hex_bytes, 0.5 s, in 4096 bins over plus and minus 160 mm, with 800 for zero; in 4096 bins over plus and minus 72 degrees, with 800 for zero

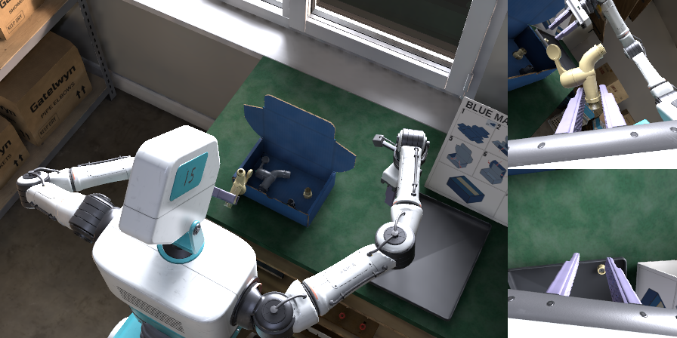R 335 1717 969, 0 100 0, 70 0 71, 50. L -115 1647 925, 91 3 -42, -16 -90 -41, 28. Base. Camera 2549, -3 85 53, 100 3 0

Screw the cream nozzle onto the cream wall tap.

5E89398D48018016749C4800800800800800800FF7800800800
